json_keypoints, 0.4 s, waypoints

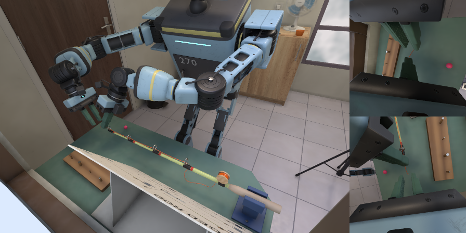R 575 -215 108, -1 40 -92, 100 2 0, 20. L 572 -167 102, 49 -27 -83, -86 0 -51, 0. Base. Camera 874 391 562, -64 -46 -61, -55 84 -5
{"right": {"points": [576.7, -262.4, 218.2, 555.3, -215.1, 108.2, 595.3, -214.3, 108.0]}, "left": {"points": [512.7, -134.9, 201.4, 563.4, -167.3, 97.1, 580.6, -167.2, 107.3]}, "base": [0.0, 0.0, 0.000]}

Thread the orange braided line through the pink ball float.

{"right": {"points": [568.1, -285.6, 218.5, 547.0, -236.4, 109.3, 587.0, -235.6, 109.3]}, "left": {"points": [511.0, -133.8, 201.0, 560.5, -166.7, 96.2, 577.7, -166.8, 106.3]}, "base": [0.0, 0.1, 0.000]}
